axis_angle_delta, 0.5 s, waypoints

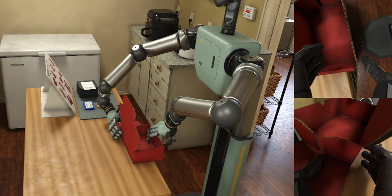R 482 -122 886, -34 83 -43, 86 46 20, 79, tips 0 -49 145, 23 47 147, 0 48 147, -23 47 147. L 369 78 958, 13 -43 -89, -92 28 -27, 80, tips 0 50 145, 23 -48 146, 0 -48 146, -23 -47 147. Base. Camera 893 1242 1821, -32 -84 -45, -95 31 9

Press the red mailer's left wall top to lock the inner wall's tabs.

right position: -0.2 -0.3 -1.1; rotation: -0.11 -0.98 0.16 2.5; gripper: 9.0; thumb: 0.0 -1.1 0.0; index: 0.0 -0.3 0.0; middle: 0.0 0.1 0.0; ring: 0.0 0.0 0.0
left position: 0.5 0.9 0.9; rotation: -0.99 0.12 0.05 44.0; gripper: 8.0; thumb: 0.0 -0.1 0.0; index: 0.0 0.0 0.0; middle: 0.0 0.0 0.0; ring: 0.0 -0.1 0.0
base: 0.0 0.0 0.0
